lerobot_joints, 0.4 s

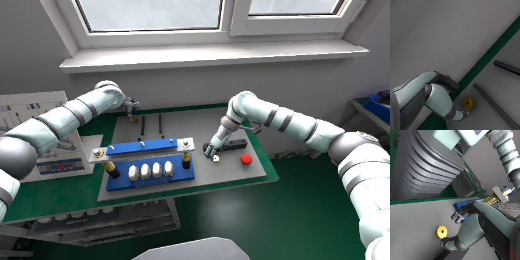R joints 58 54 -52 95 134 -93 -46, 441 -154 62, 0 0 -100, -47 88 0, 43, tips 13 12 104, 20 67 105, 5 67 105. L joints 76 36 -65 56 70 -61 58, 706 179 61, 0 0 -100, -100 3 0, 44, tips 13 -11 105, 20 -67 105, 5 -67 105. Torso joints 230. Base. Head -9 41. Camera 151 -14 550, 64 -12 -76, -16 -99 2
{"right_j1.pos": 58.0, "right_j2.pos": 53.8, "right_j3.pos": -52.3, "right_j4.pos": 95.2, "right_j5.pos": 134.1, "right_j6.pos": -93.4, "right_j7.pos": -45.9, "right_grip.pos": 53, "right_thumb_x.pos": 12.9, "right_thumb_y.pos": 11.6, "right_thumb_z.pos": 104.2, "right_index_x.pos": 19.8, "right_index_y.pos": 66.9, "right_index_z.pos": 105.2, "right_middle_x.pos": 5.2, "right_middle_y.pos": 67.3, "right_middle_z.pos": 105.0, "left_j1.pos": 76.0, "left_j2.pos": 36.5, "left_j3.pos": -64.6, "left_j4.pos": 55.8, "left_j5.pos": 70.2, "left_j6.pos": -61.4, "left_j7.pos": 57.6, "left_grip.pos": 54, "left_thumb_x.pos": 12.7, "left_thumb_y.pos": -10.9, "left_thumb_z.pos": 104.7, "left_index_x.pos": 20.4, "left_index_y.pos": -67.2, "left_index_z.pos": 105.5, "left_middle_x.pos": 5.2, "left_middle_y.pos": -67.1, "left_middle_z.pos": 105.1, "t1.pos": 229.6, "forward.pos": 0.0, "left.pos": 0.0, "turn_left.pos": 0.0, "pan.pos": -9.2, "tilt.pos": 41.0}

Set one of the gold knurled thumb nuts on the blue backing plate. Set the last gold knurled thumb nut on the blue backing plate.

{"right_j1.pos": 57.1, "right_j2.pos": 53.1, "right_j3.pos": -52.4, "right_j4.pos": 94.7, "right_j5.pos": 133.0, "right_j6.pos": -92.8, "right_j7.pos": -46.7, "right_grip.pos": 40, "right_thumb_x.pos": 12.9, "right_thumb_y.pos": 16.6, "right_thumb_z.pos": 104.2, "right_index_x.pos": 19.8, "right_index_y.pos": 61.9, "right_index_z.pos": 105.2, "right_middle_x.pos": 5.2, "right_middle_y.pos": 62.3, "right_middle_z.pos": 105.0, "left_j1.pos": 75.2, "left_j2.pos": 36.1, "left_j3.pos": -64.7, "left_j4.pos": 55.4, "left_j5.pos": 69.3, "left_j6.pos": -60.4, "left_j7.pos": 57.5, "left_grip.pos": 41, "left_thumb_x.pos": 12.7, "left_thumb_y.pos": -15.9, "left_thumb_z.pos": 104.7, "left_index_x.pos": 20.4, "left_index_y.pos": -62.2, "left_index_z.pos": 105.5, "left_middle_x.pos": 5.2, "left_middle_y.pos": -62.1, "left_middle_z.pos": 105.1, "t1.pos": 229.5, "forward.pos": 0.1, "left.pos": 0.0, "turn_left.pos": 0.0, "pan.pos": -9.2, "tilt.pos": 41.0}
